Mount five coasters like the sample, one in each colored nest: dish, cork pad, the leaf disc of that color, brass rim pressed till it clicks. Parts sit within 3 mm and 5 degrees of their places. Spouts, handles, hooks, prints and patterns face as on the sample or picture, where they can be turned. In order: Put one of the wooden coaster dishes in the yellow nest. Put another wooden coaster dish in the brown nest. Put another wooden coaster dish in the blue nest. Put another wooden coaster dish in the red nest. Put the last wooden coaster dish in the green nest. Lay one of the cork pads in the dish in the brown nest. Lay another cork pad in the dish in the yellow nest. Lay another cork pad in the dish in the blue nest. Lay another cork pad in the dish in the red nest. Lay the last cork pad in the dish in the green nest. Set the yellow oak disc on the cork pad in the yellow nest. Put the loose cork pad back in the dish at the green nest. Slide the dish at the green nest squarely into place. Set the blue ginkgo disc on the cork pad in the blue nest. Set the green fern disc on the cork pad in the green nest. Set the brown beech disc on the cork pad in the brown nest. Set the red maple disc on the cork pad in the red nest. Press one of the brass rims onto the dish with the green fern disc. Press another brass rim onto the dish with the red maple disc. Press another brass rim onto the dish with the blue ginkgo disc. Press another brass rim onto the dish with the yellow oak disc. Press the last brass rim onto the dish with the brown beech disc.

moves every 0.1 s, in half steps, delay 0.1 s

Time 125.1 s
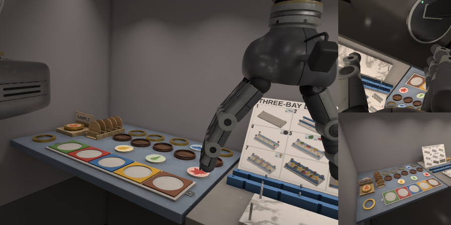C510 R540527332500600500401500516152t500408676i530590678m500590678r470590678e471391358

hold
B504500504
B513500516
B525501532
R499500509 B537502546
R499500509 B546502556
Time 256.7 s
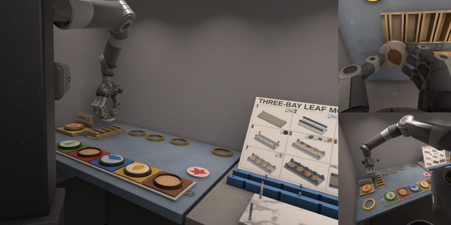C510 R428565561500600501441501419050t500465675i530532677m500539678r470531677e457451477

R583500409498516499500e581456437
R576500404498526499500
R567498400497534501500
R563498395497540501500e557456430
R558500392499546502500
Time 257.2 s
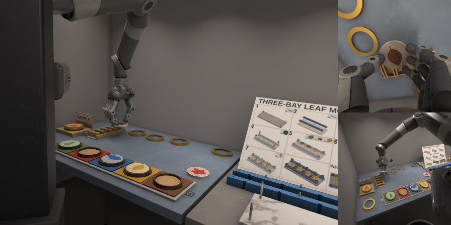C510 R448565534500600501421501438050t500465675i530532677m500539678r470531677e476438458

R556500391499548502500
R556500391497546501500
R555500393497546501500e530460426
R556500391498548499500e528464422
R558498392498548499500
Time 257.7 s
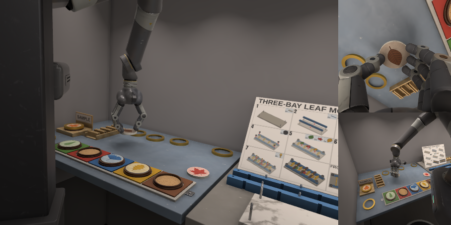C510 R464565503500600500402501480050t500465675i530532677m500539678r470531677e485426436

R555498393499546502500
R555500393499546502500
R558500392498546499500e511470423
R558500392498546499500
R554500392499548502500e495466436
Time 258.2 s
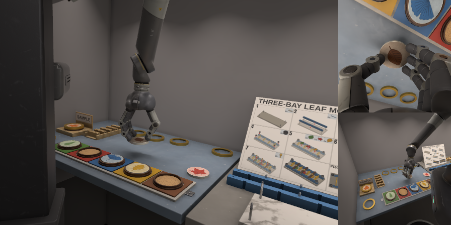C510 R480565473500600500403500525050t500465675i530532677m500539678r470531677e488416415

R554500392499548502500e474454461
R555500393498546499500e464454478
R557500394498546499500e470462480
R558500392498546499500e478472475
R558500392497546501500e486480471
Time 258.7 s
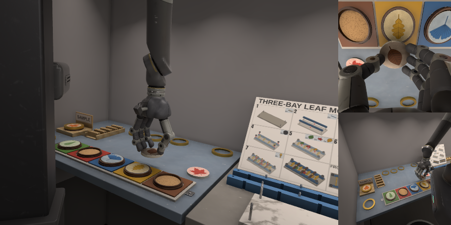C510 R495565442500600500424500565050t500465675i530532677m500539678r470531677e481406405

R556500395497546501500e493488471
R548510411498538499500e504498476
R536522432500528500500e513510487
R520530460500516500500
R507530486498506499500
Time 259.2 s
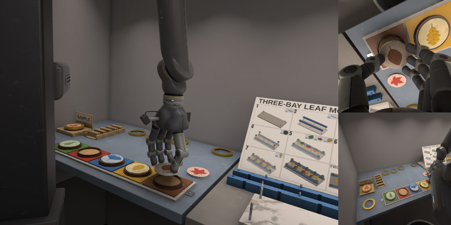C510 R506570421499600500448499586050t500465675i530532677m500539678r470531677e483407399

R501518498498502499500
hold
hold
hold
R500504500
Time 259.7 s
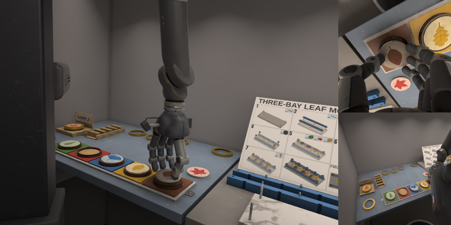C510 R507572420500600500449500586050t500465675i530532677m500539678r470531677e484408401

R503508499
R501512498
R500514500
R499512502
R500510500
